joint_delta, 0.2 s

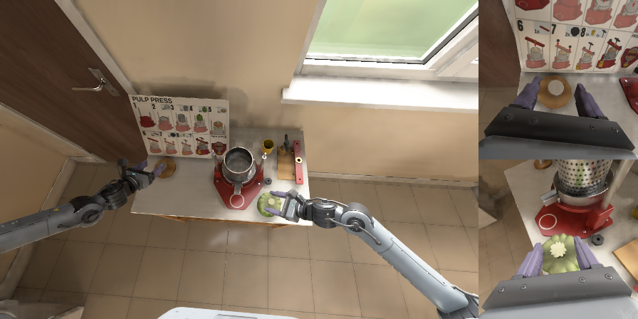R joints 4 55 -37 122 -41 -14 -141, 353 -114 106, 25 70 -67, 94 -34 0, 60. L joints 70 81 -124 112 17 -21 -100, 470 401 107, 78 -14 -61, -18 -98 0, 68. Torso joints 532. Base. Head 4 66. Camera 219 4 802, 41 3 -91, 7 -100 0

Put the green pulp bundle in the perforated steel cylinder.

R500501500500500501500460 B500500500
